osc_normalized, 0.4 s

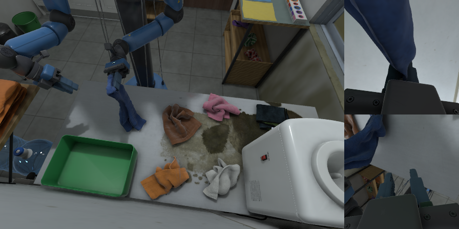R 470 -113 966, -14 53 -84, 21 -81 -55, 30. L 472 94 1021, 99 17 0, -16 92 35, 9. Base. Camera 824 367 1540, -45 -5 -89, -14 99 2

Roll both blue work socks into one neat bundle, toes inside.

[0.000, 0.000, 0.000, 0.000, 0.000, 0.000, 0.36, 0.005, 0.275, 0.301, -0.123, -0.020, -0.035, 0.87, 0.000, 0.000, 0.000]
